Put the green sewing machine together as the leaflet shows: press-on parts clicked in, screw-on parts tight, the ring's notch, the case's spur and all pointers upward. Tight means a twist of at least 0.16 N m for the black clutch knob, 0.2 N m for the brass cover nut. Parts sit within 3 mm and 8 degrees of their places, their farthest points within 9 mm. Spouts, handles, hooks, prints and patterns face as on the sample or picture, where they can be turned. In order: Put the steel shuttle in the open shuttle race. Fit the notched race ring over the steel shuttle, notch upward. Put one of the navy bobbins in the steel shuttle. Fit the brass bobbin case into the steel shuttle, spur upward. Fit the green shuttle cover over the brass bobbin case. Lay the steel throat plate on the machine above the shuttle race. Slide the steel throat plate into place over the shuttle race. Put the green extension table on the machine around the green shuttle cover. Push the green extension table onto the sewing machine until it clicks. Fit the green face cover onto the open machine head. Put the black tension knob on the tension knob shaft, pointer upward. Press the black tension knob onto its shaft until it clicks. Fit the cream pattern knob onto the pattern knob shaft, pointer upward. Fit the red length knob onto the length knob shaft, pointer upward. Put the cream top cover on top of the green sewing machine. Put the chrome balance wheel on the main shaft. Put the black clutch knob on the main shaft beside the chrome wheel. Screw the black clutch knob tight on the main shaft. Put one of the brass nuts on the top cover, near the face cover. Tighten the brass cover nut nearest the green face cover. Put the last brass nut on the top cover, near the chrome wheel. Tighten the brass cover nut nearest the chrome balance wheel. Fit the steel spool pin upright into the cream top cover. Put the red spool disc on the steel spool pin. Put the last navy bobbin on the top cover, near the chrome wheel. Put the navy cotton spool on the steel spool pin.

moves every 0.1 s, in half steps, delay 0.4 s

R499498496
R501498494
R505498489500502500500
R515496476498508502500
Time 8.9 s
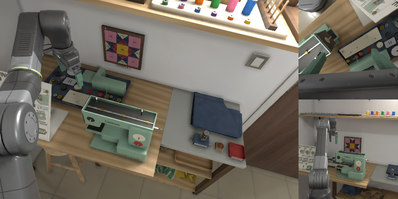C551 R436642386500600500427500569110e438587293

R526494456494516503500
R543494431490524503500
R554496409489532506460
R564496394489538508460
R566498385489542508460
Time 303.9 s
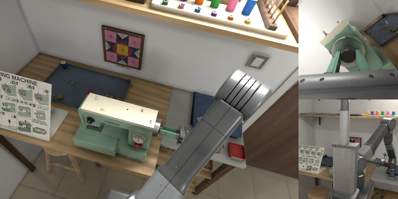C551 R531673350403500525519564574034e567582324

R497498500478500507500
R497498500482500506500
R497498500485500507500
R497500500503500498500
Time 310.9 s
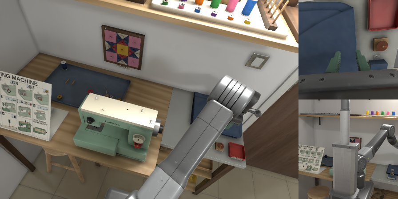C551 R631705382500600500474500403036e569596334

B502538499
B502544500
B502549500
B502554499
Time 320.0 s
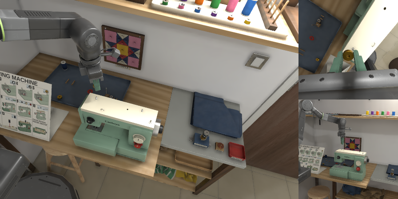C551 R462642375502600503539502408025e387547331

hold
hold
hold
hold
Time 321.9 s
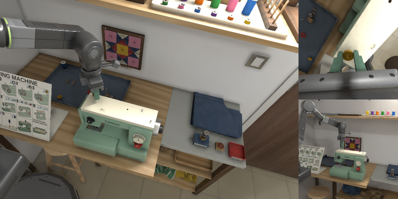C551 R462652372500600499541499409025e390549334

R496502498
R498502497
R497504500
R497506500
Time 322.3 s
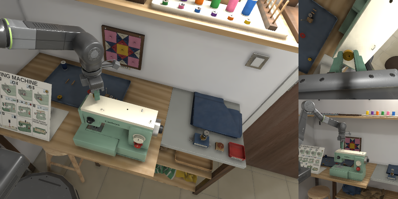C551 R462653373500600500541499409025e391549334

R497506500
R499504498
R499504498
hold
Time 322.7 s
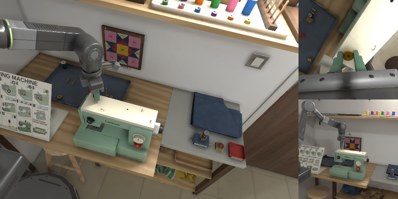C551 R462654372500600499541499409025e391549334

R497502500
hold
R497502500
hold
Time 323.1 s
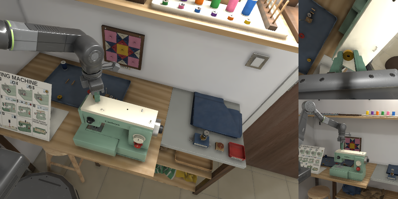C551 R462655372500600500541500409025e391550335

hold
R497502500502534499500
R497500500502570499500
R497500500500596500500
R497500500500608500500
R497500500500614500500
R497500500500616500500
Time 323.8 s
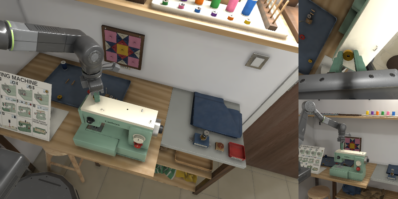C551 R462655372500600500525500403025e391550335

R497500500500616500500
R497500500500616500500
R497500500502616499500
R497500500502616499500
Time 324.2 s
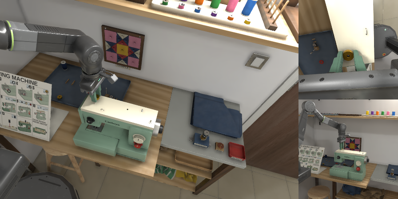C551 R462655372500600500457500410025e391550335

R497500500500616500500
R497500500500616500500
R497500500502614499500
R497500500502614499500
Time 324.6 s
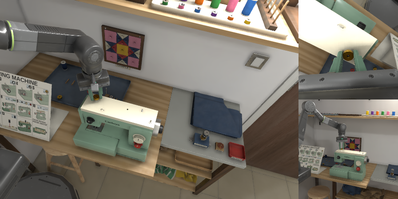C551 R462655372500600500403500474025e391550335

R497500500500616500500
R497500500500616500500
R497500500500616500500
R499500498500616500500
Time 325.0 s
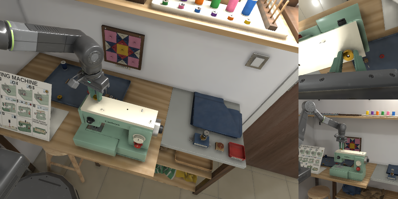C551 R462655372500600500424500565025e391550335

R499500498500616500500
R499500498500616500500
R497500500500616500500
R497500500500616500500
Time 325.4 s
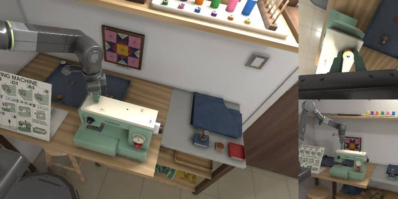C551 R462655372500600500490500599025e391550335

R497500500500616500500
R497500500500616500500
R499500498500616500500
R499500498500612500500
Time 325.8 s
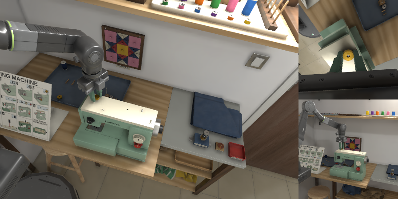C551 R462655372500600500577500564025e391550335

R499500498499600498500
R497500500499582498510
R497500500500550500509
hold
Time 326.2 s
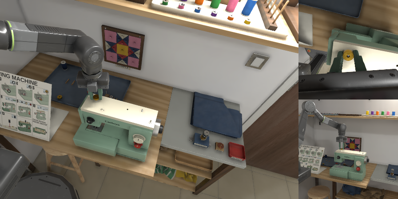C551 R462655372500600500599500484025e392550335

hold
R499500498499494498500
R499498498500466500500
R497498500500434500500
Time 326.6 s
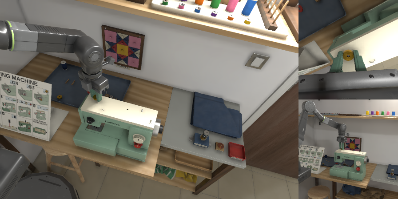C551 R462656372500600500579500439025e392550335

R497498500500408500500
R497498500500392500500
R499498498500386500500
R499500498500384500500
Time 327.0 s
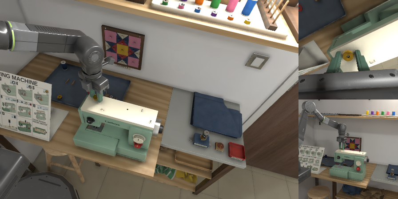C551 R462656372500600500585500447034e392550335

R496500498500384500500
R496498498500384500500
R497498500500384500500
R499498498500384500500
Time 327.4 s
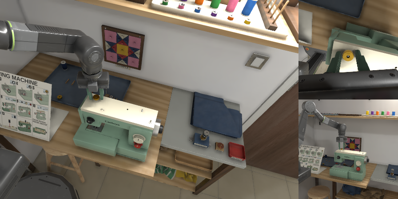C551 R462656373500600500595500530034e392550335

R499498498500386500500
R497498500500386500500
R497498500500384500500
R497498500500384500500
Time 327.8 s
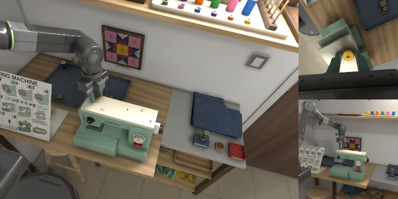C551 R462656372501600500548500588034e391550335

R496498498500384500500
R496500498499384498500
R499500498499384498500
R497498500498384501500
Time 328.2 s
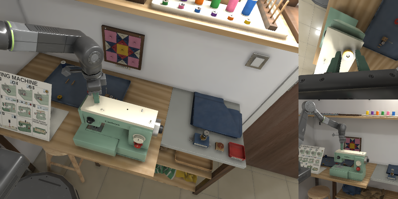C551 R462656373500600500465500594034e391550335

R497498500498386501500
R497498500500386500500
R499498498500384500500
R499498498500384500500
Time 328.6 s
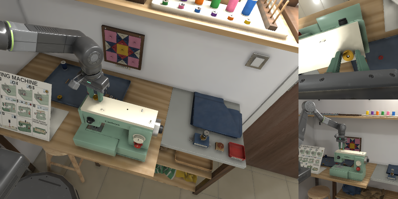C551 R462656372501600500406501533034e391550335

R499500498500384500500
R497500500500384500500
R497498500500386500500
R497498500502388499500
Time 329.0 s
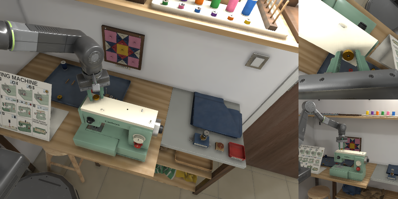C551 R462656372500600500419500441034e392550335

R496498498502398499500
R496498498500416500492
R499498498500452500500
R499498498500484500500
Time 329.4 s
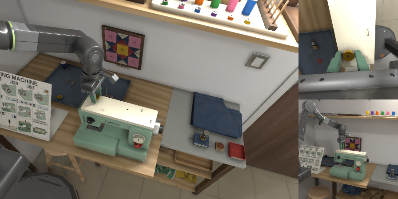C551 R462656373500600499482499402034e392550335

hold
R497498500500500500492
hold
R497498500500500500492
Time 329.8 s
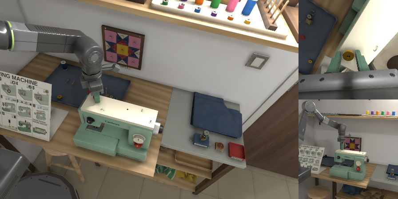C551 R462656372500600500541500409032e392550335

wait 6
R496498501500534500500
R496498501500570500500
R496498501500594500500
R496498501500608500500
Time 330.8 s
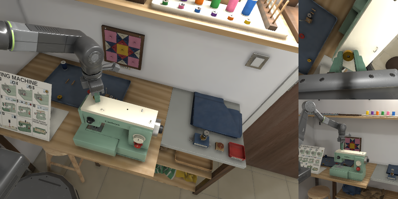C551 R462656372500600500541500409025e392550335

R496498501500616500500
R496500501500618500500
R496500501500616500500
R496500501500616500500
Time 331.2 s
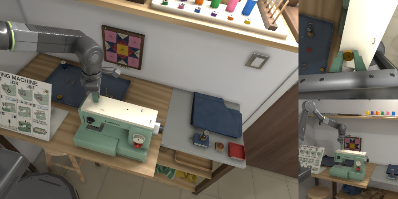C551 R462656372500600500499500400025e392550335

R496500501500616500500
R496498501500616500500
R497498502500618500500
R497500502502618499500
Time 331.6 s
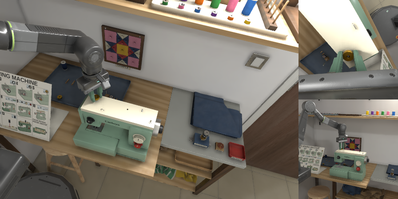C551 R462656372500600500423500436025e392550335

R497500502502616499500
R498500501500616500500
R498498501500616500500
R498498501500616500500
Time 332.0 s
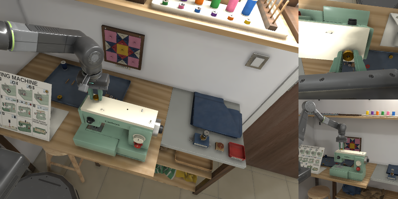C551 R462656372500600500404500527025e392550335

R498498501502618499500
R498498501500618497500
R498498501500616500500
R498500501500616500500
